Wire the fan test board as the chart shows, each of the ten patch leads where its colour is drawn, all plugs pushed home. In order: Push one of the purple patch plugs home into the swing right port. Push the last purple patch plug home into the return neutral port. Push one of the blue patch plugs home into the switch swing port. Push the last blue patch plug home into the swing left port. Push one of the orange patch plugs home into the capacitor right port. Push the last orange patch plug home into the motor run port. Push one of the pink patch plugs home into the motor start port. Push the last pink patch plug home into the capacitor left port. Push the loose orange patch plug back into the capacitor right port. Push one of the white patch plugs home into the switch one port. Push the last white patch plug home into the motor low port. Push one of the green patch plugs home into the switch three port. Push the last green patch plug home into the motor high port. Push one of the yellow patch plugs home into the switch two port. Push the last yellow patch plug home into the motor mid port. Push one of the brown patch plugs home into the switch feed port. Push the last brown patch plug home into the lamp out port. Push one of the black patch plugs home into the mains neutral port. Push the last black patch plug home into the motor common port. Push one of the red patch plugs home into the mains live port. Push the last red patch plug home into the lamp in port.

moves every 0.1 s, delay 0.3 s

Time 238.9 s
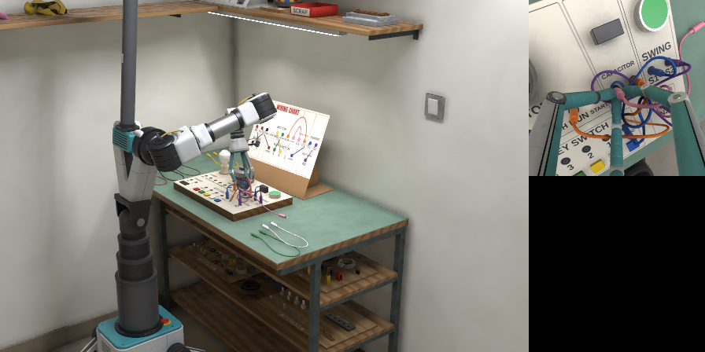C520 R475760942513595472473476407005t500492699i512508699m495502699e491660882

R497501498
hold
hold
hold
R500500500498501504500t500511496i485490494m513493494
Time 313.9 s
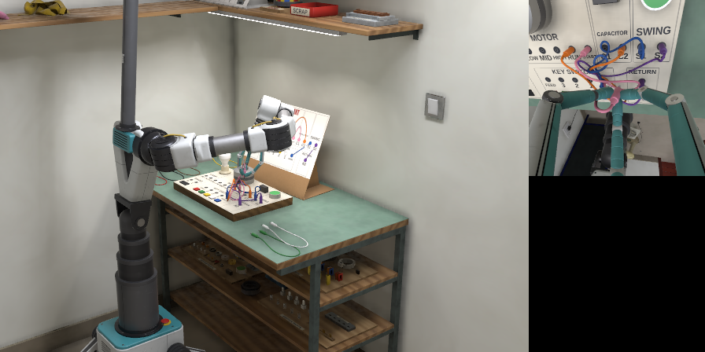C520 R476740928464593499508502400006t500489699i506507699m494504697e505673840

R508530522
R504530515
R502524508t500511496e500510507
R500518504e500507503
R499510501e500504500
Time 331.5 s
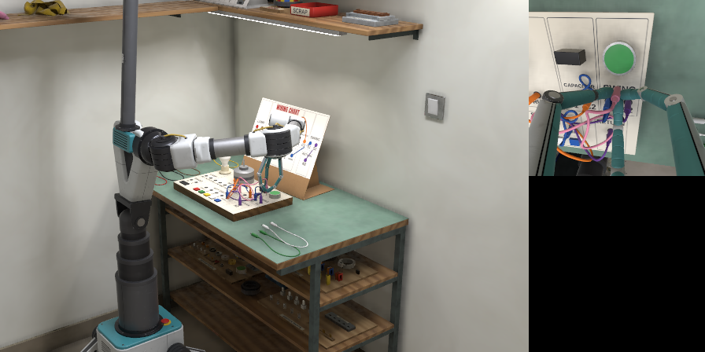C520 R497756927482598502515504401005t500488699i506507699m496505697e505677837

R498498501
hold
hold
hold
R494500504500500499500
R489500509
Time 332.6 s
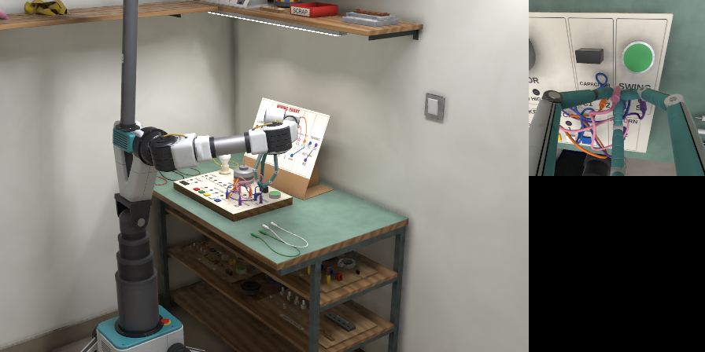C520 R492754933484599502516504401005t500488699i506507699m496505697e505676842

R473505508
R476504503
R478504500
R483504499
R486506499
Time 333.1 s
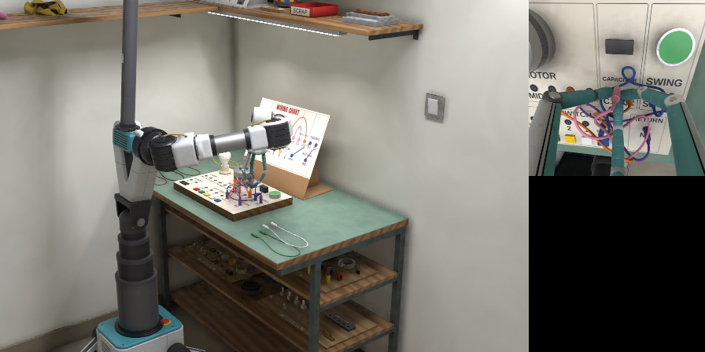C520 R481757939486599502515504401005t500488699i506507699m496505697e504675850

R490505500
R493505500
R495502500t500514496i485488493m510491496
Rt500515495i483487492m511490495
Rt500517494i481486490m513489493
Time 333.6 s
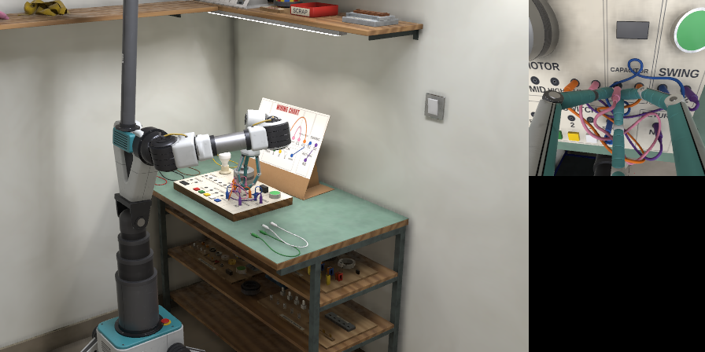C520 R476759939486599502515504401005t500489699i507507699m497505697e504676851

hold
hold
R497501500500500499500i480486490
R496501500501500498500
R495503500501500496500
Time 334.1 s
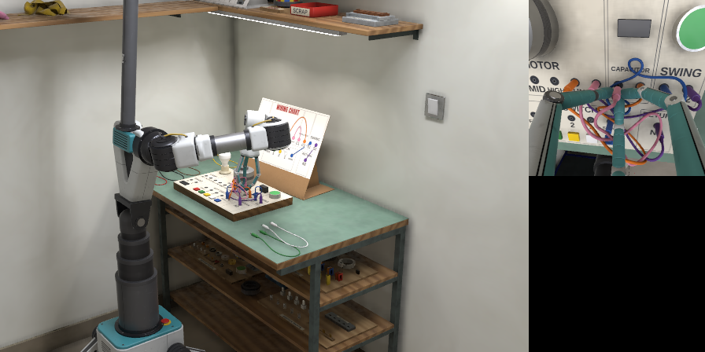C520 R475759939486599502515504401005t500489699i507507699m498505697e504676852

R495503500502500496500
R496504500501500497500
R497505500
R497505500
R497505500
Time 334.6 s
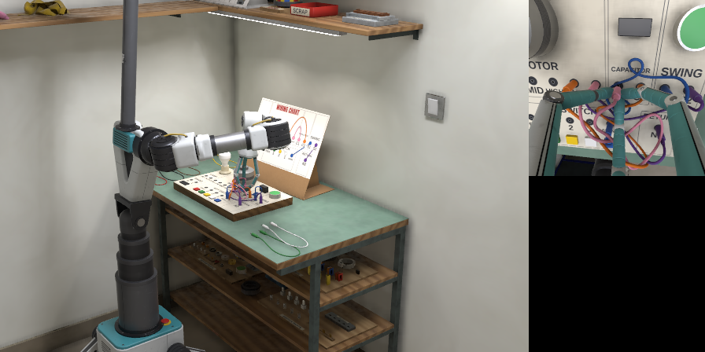C520 R475760939490599503516505401005t500489699i507507699m499505696e504675852

hold
hold
hold
R497503500
R497504500
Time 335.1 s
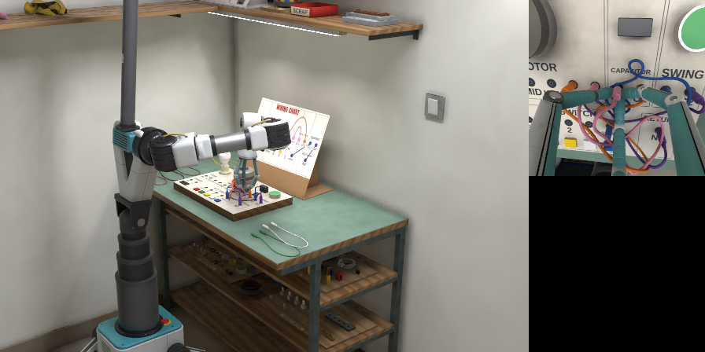C520 R475762939490599504516505401005t500489699i508507699m499505696e504676852

R497506500
R497507500
R497507500
R497506500
R497505500
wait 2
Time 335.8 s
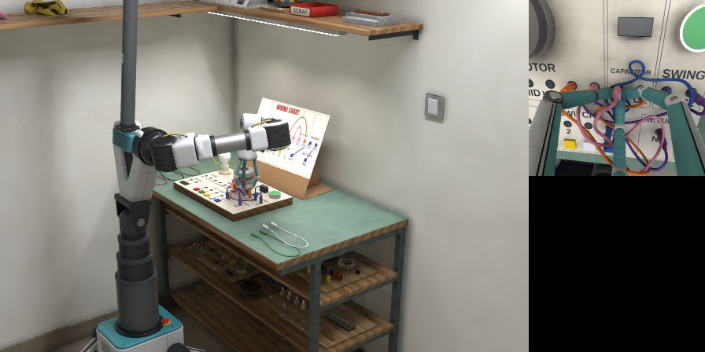C520 R475763939490599504516505401005t500489699i508507699m500506696e504676852

R497502500t500515495i482487491m508490496
R498500500499500499500t500507498i491492496m500494500
R498494501498500497500t500499500i501498499m491500503
R498489502498500494500t500496501i504500500m488501504
R499484503497500492500i504500500m486502504
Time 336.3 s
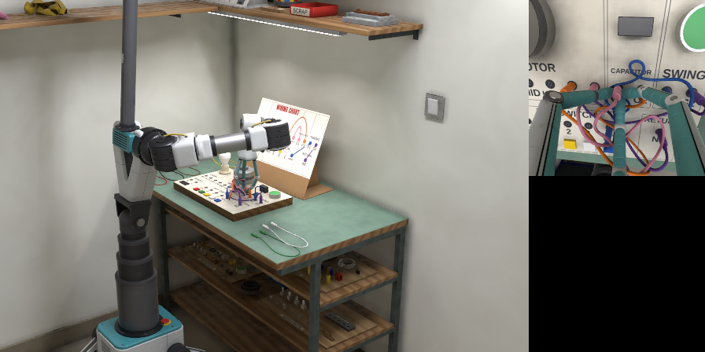C520 R475763939490599504516505401005t500490699i508507699m500506695e504676852

R499482504498500492500t500498501i503500500m485501504
R499486502498500495500t500499500i501500500m486501503
Rm487500503
R498496500i499500500m488500502
Rt500501500m489499502
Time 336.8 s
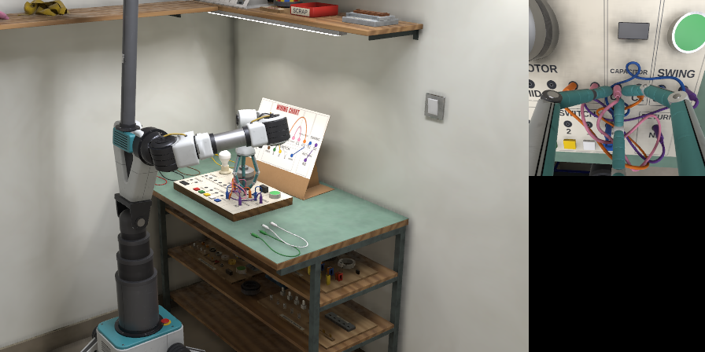C520 R475759939498600500516501401014t500485700i513507700m493507698e503672856

Rm489499502
hold
R496499501m489498502
Rt500503500i497499500m496497501
Rt500505500i496497500m502496500
Rt500505500i496497500m503496500
Rt500505500i496497500m502497501
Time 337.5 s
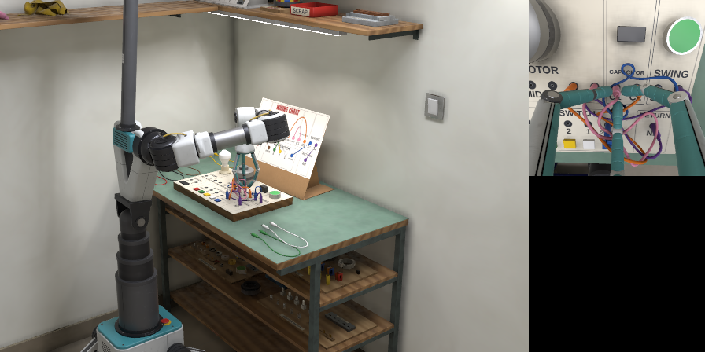C520 R476757940500600500516500401015t500486700i512507700m488508700e503670856

Rt500505500i499500500m502497501
Rt500500499m499499501
Rt500506498i492496497m504495498
Rt500509497i487493496m508493496
Rt500508498i490494496m506494497
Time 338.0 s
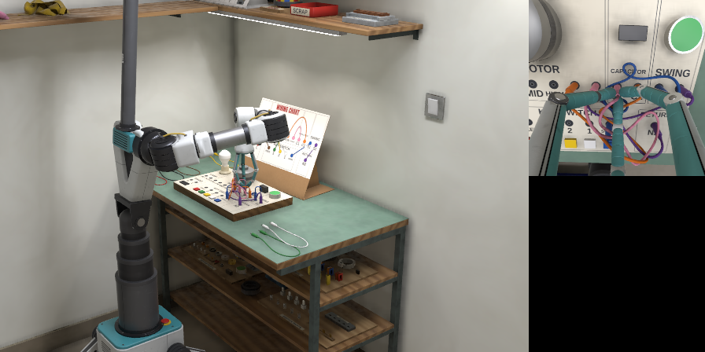C520 R475757940500600500516500401004t500492700i509505700m495505700e503670857

R498501500
R498504500
R498507500
R498510500t500508497i489494496m507494497
R498513500t500509497i488493496m508493497e501503499
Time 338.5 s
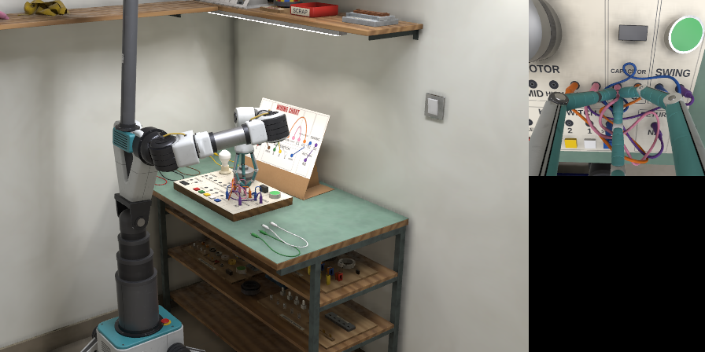C520 R475757940500600500516500401002t500493700i508505700m496504699e503670857

R499515499i487492495m508492496e501505500
R499516499t500509497
R499515500
Rm508492497
hold
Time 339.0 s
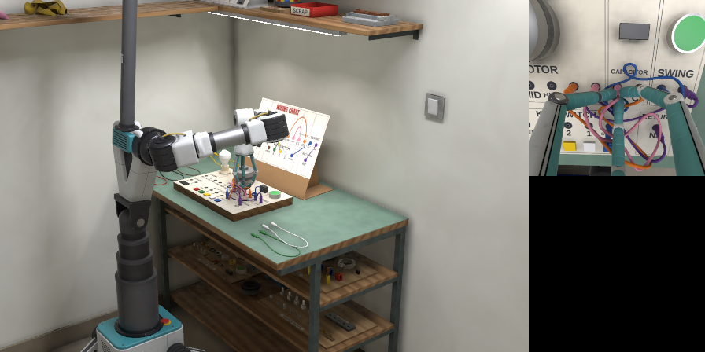C520 R475759940500600500516500401002t500494699i509505700m497505698e503671857

hold
R500511499t500508498i487493496m507492498
R500508499t500507498i488493496m506493498
R500503499i489493497
R499498499t500507498m505493498
R499493499t500503499i493496498m501496499
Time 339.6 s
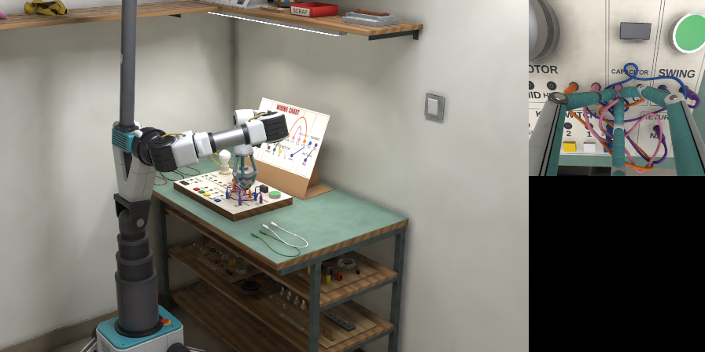C520 R475759940500600500516500401002t500494699i509505699m497505698e503671857

R499487500t500495500i501500499m494500501
R499479501t500490500i506503500m489503501
R499470501t500490500i507504500m488504501
R499461501t500494500m488504501
R499452502t500499500m487501502
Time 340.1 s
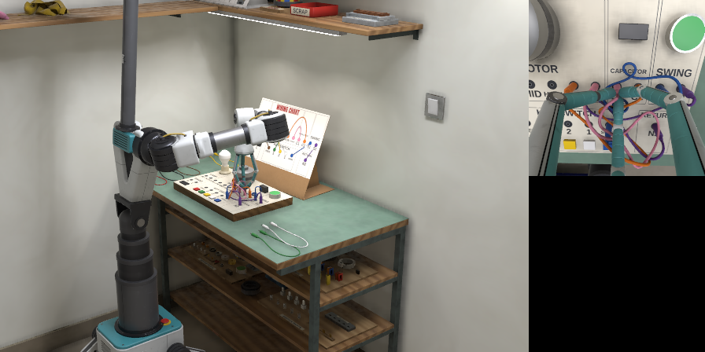C520 R475757940500600500516500401005t500490699i509505699m495505698e503670857

R496443503m484498502e493474497
R493435503m483494501
R494442502m495497499
R499465501m504499499
R501482501m506500499
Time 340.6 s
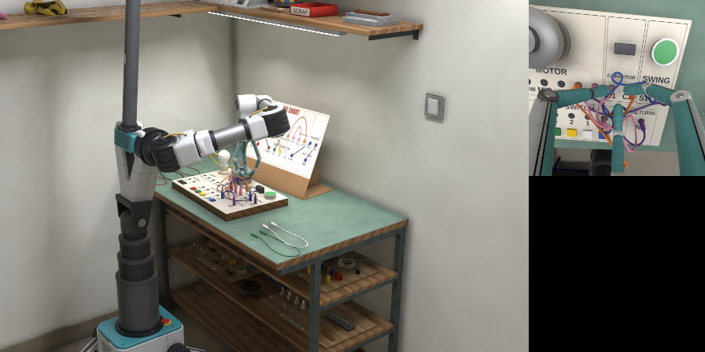C520 R477740940500600501516501401025t500483699i515509700m481510700e502664855

Rm505500500
hold
hold
hold
hold
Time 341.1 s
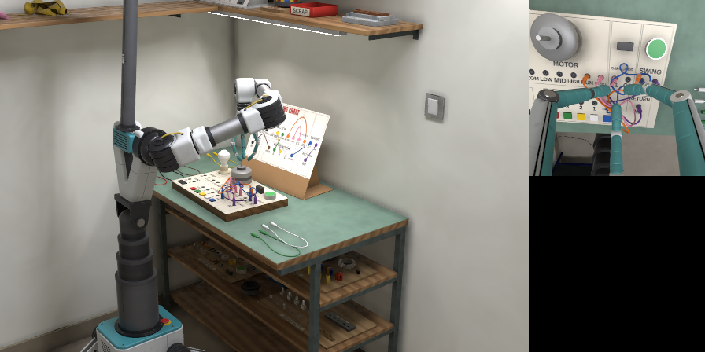C520 R475727940500600500516500401023t500483699i515509700m484509700e499657855

R500504498498492499500
R502509495496481499500
R504518491492465498500
R506524488489453498500
R506529485487445497500e502511511
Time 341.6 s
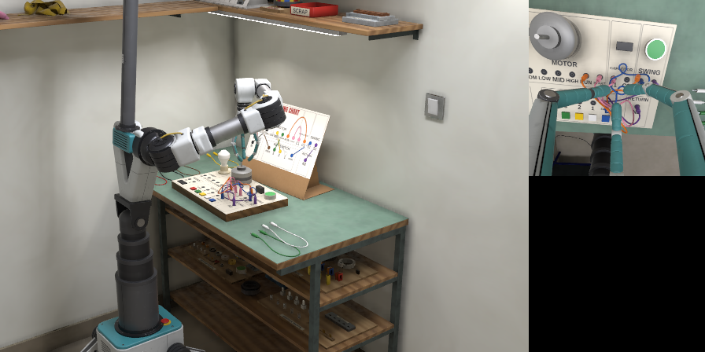C520 R476728940500600499520499402022t500483699i515509700m484508700e499657855

R506531485487444498500
R504530486489453498500
R503529489491465499500
R501524494495480499500
R499518498
